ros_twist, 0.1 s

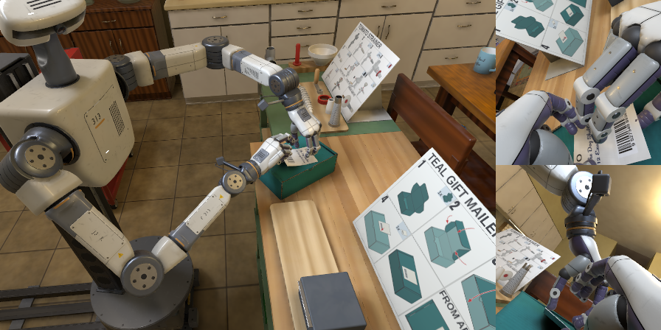R 611 119 123, 60 63 -50, 34 37 87, 47, tips 15 16 125, 23 77 125, 6 77 125, -10 40 66, -21 39 60. L 668 155 108, 5 5 -100, -71 71 0, 40, tips 15 -20 124, 23 -74 125, 6 -75 125, -10 -40 67, -21 -39 60. Base. Camera 622 -670 763, -12 74 -66, 99 13 -4

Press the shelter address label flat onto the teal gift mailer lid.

right_twist: {linear: {x: -0.008, y: 0.010, z: -0.002}, angular: {x: 0.00, y: -0.01, z: 0.36}}
right_gripper: {position: 0.046}
right_thumb: {thumb_x: 0.000, thumb_y: 0.000, thumb_z: 0.000}
right_index: {index_x: 0.000, index_y: 0.000, index_z: 0.000}
right_middle: {middle_x: 0.000, middle_y: 0.000, middle_z: 0.000}
right_ring: {ring_x: 0.000, ring_y: 0.000, ring_z: 0.000}
right_little: {little_x: 0.000, little_y: 0.000, little_z: 0.000}
left_twist: {linear: {x: -0.009, y: 0.021, z: -0.012}, angular: {x: 0.00, y: 0.00, z: 0.00}}
left_gripper: {position: 0.040}
left_thumb: {thumb_x: 0.000, thumb_y: 0.000, thumb_z: 0.000}
left_index: {index_x: 0.000, index_y: 0.000, index_z: 0.000}
left_middle: {middle_x: 0.000, middle_y: 0.000, middle_z: 0.000}
left_ring: {ring_x: 0.000, ring_y: 0.000, ring_z: 0.000}
left_little: {little_x: 0.000, little_y: 0.000, little_z: 0.000}
cmd_vel: {linear: {x: 0.000, y: 0.000}, angular: {z: 0.00}}
